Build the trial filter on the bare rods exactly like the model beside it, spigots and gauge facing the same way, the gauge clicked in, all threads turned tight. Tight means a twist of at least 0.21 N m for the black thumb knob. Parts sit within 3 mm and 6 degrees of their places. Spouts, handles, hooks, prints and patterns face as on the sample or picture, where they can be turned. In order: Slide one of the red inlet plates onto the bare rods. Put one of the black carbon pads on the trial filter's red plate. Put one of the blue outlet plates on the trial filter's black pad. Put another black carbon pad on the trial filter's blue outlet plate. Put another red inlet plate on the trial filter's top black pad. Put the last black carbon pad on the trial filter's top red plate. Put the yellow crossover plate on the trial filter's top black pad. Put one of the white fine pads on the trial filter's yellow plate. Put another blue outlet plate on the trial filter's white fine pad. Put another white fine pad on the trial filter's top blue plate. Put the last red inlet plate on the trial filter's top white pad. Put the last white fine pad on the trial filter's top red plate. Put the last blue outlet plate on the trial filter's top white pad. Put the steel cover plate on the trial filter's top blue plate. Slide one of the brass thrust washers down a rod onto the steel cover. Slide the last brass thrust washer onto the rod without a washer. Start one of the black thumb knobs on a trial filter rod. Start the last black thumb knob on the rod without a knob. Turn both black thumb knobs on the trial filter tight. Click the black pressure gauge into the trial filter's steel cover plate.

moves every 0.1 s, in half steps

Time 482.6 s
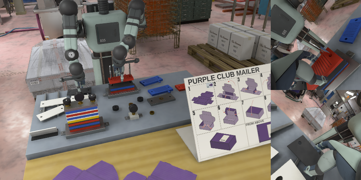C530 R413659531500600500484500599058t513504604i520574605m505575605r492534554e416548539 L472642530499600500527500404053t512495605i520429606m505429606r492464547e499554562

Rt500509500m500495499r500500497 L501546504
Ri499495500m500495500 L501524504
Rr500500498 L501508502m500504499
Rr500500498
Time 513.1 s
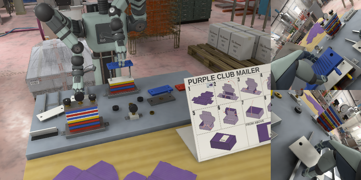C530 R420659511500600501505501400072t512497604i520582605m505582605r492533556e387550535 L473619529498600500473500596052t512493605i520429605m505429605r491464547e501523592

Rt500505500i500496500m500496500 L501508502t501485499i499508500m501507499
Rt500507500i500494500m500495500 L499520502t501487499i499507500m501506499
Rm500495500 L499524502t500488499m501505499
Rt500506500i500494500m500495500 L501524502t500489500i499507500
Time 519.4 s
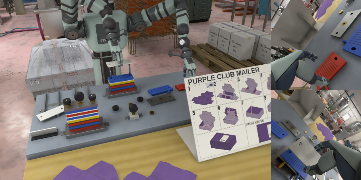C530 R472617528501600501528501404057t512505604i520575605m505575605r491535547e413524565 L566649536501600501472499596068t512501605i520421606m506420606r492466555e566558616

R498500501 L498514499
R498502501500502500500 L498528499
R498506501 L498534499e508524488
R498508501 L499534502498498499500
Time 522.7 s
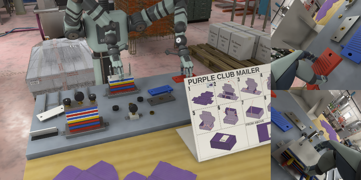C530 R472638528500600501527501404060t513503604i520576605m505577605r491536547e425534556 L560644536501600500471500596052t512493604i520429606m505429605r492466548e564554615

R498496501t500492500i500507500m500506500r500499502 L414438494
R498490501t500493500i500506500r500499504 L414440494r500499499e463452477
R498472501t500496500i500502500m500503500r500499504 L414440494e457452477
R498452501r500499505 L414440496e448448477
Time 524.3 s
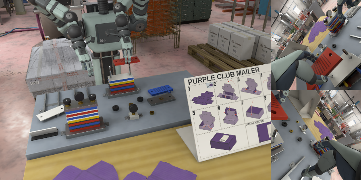C530 R433620505500600501544501410072t513497604i520582605m505582605r492534555e369535555 L479615530501600501474499597052t512493604i520429606m505429605r492464547e508523594

R426546455499488502500 L454502499
R425546457500488500500 L473500500
R425544457498490499500 L487498500
R426544455498490501500
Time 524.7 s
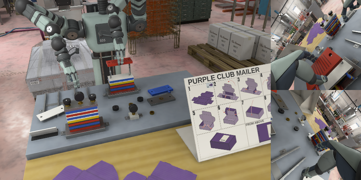C530 R416631495500600501551501414072t513497604i520582605m505582605r492534555e355547554 L472616529501600501474499597052t512493604i520429606m505429605r492464547e502523592

R427544456499488502500
R426544455499488502500
R425544457498490499500e473548494
R429542458498490499500e479546492
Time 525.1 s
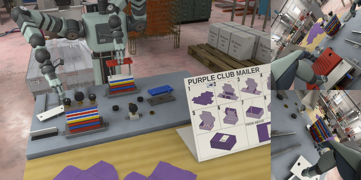C530 R399641485500600501558501419072t513497604i520582605m505582605r492534555e347557553 L472616529501600501474499597052t512493604i520429606m505429605r492464547e502523592

R439536466499492502500 L501498504
R452528473499494502500
R468518482498494499500
R478512489
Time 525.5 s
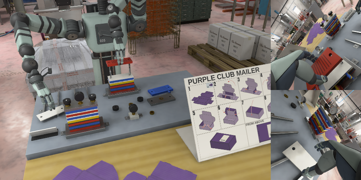C530 R387648478499600501563501422072t513497604i520582605m505582605r492534555e346563551 L472616529501600501474499597052t512493604i520429606m505429605r492464547e502523593

R489504495
hold
hold
hold
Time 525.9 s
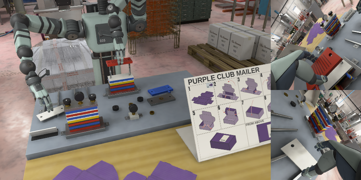C530 R386649477500600501563501422072t513497604i520582605m505582605r492534555e346563551 L472616529501600501474499597052t512493604i520429606m505429605r492464547e502523593

hold
R501498502
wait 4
R503498503 L503500503
R505496504 L505500504
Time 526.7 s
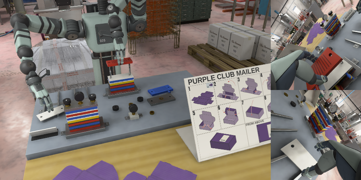C530 R386649477500600501563501422072t513497604i520582605m505582605r492534555e346563551 L472616529501600501474499597052t512493604i520429606m505429605r492464547e502523593

L505498504
hold
hold
hold
R501514502 L500500500
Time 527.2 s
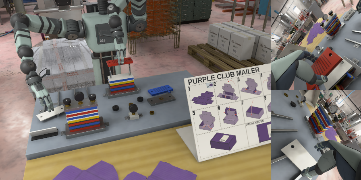C530 R386649477500600501563501422072t513497604i520582605m505582605r492534555e346563551 L473616529501600501474499597052t512493604i520429606m505429605r492464547e502523593

R501528504 L500504500
R501534502 L502508501
R501534502 L501508502
R501528502 L501506504
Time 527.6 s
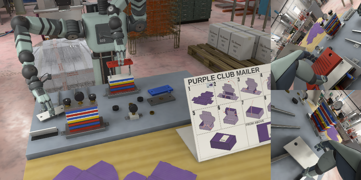C530 R386657477499600501563501422072t513497604i520582605m505582605r492534555e347566548 L473617529501600501474499597052t512493604i520429606m505429605r492464547e502524592

R501518502 L501506504
R501508504 L501506502
R501504504 L501504502
L501502502
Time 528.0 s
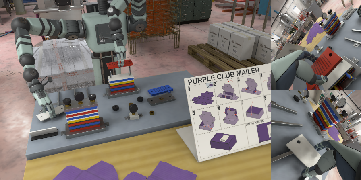C530 R386660477499600501563501422072t513497604i520582605m505582605r492534555e347568547 L472619529501600501474499597052t512493604i520429606m505429605r492464547e502524591

hold
hold
hold
Rt500504500i500497500m500497500 L501510502t501485499i499507499m500508499
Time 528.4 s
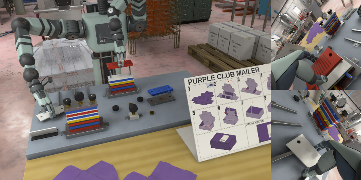C530 R386660477500600501563501422072t513497604i520581605m505582605r492534555e347568547 L472619529501600501474499597052t512493604i520429606m505429605r492464547e501524591

Rt500506500i500495500m500495500 L499522502t501487499m500507499
L499528502t501488500i500506500m500506500
Rt500505500i500495500m500495500 L501528502t501489500i500505500
Rt500505500i500495500m500495500 L503536505t501490500m500505500e497520468
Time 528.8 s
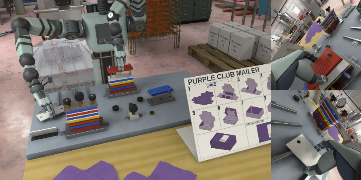C530 R386660477500600501563501422060t513503604i520576605m505576605r492534555e347568547 L472626529501600501474499597053t512494605i520428605m505428606r492464547e500527587

Rt500505500i500495500m500495500 L501542504e494524463
Rt500502500i499500500m500499500 L501542502499500502500t500491500e488524469
Rt500506500i499498500m500498499r500500499 L501536502i500504500
Rt500510500i500497500m500497499r500500497 L501522502
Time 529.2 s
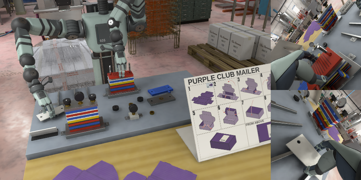C530 R386660477500600501563501422058t513504604i520575605m505575605r492534555e347568547 L472635529500600501474499597053t512494605i520429605m506428606r492464547e498531580

Rt500509500m500497500 L501508502m500504499
Rt500509500i500495500m500496500
Rm500495500r500500498 L501500502
Rr500500498
Rr500500498
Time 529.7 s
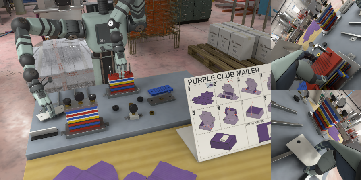C530 R386660477500600501563501422057t513505604i520575605m505575605r492534551e347568547 L472635529500600501474499597053t512494605i520428605m506428605r492464547e498532579

R501494502 Lt500494500i500503500m500503500
R501476502r500500498 Lt500498500i500501500m500501500
R503456503 Lt500501500i500499500m500499500
R514440510
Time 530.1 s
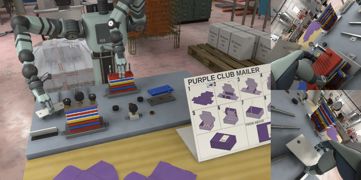C530 R387653478500600501563501422057t513505604i520575605m505575605r492534549e347566549 L472635529500600501474499597056t512496605i520428605m506428605r492464547e498532579

R527430520502502501500r500501499e496468522 Lt500501500i500499500m500499500
R549432533502508501500e498468520 L501498504i500499500m500499500
R569438543500510500500 Lt500503500i500497500m500497500
R576442547500510500500r500501499 L501494502t500505500i500493500m500493500r500501502
